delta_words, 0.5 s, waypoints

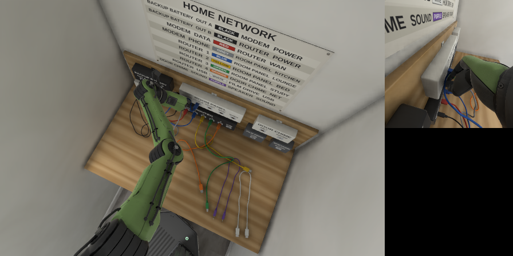R -43 1059 478, 23 90 38, 88 -3 -47, 0, tips 6 43 121, 15 66 127, 7 45 62, -10 43 55. Base. Camera 2063, -1 95 31, 100 1 0

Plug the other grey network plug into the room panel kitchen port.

R right 6 up 6 away 6 tipaway 1 open 13t511482504i500499499m500498508r500497511
